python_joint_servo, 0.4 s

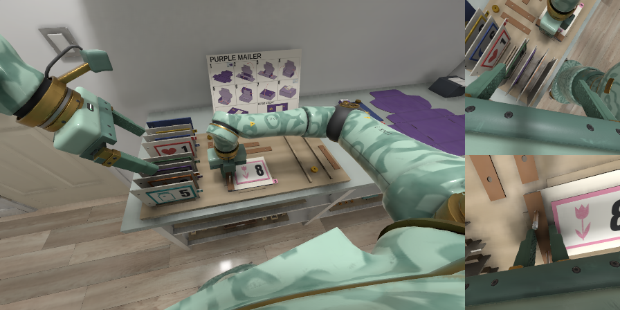R joints 78 33 -85 111 -146 111 51, 431 -118 40, 1 -2 -100, -18 -98 2, 21. L joints 121 44 -96 121 130 -73 16, 416 68 266, 8 -46 -88, -99 -17 0, 110. Torso joints 295. Base. Head -21 51. Camera 154 -27 505, 58 -22 -78, -36 -93 0
right.servo_j([1.361, 0.576, -1.480, 1.932, -2.543, 1.941, 0.892])
right.gripper.move(0.021)
left.servo_j([2.108, 0.767, -1.674, 2.118, 2.274, -1.276, 0.283])
left.gripper.move(0.110)
torso.move(0.295)
base.move(0.000, 0.000, 0.000)
head.move(-0.366, 0.894)

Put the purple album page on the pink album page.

right.servo_j([1.364, 0.575, -1.480, 1.932, -2.541, 1.943, 0.892])
right.gripper.move(0.036)
